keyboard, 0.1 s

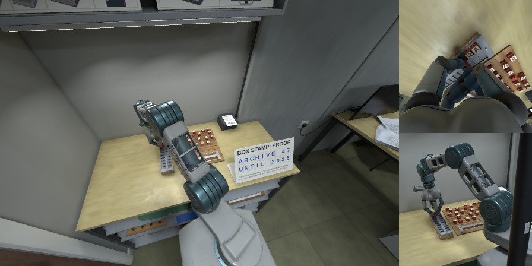R -235 672 572, 12 99 3, 95 -12 29, 13, tips 0 -16 158, -23 0 97, 0 16 159, 15 0 129. Base. Camera 752, 0 71 70, 100 0 0

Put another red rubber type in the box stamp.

> a1 x13
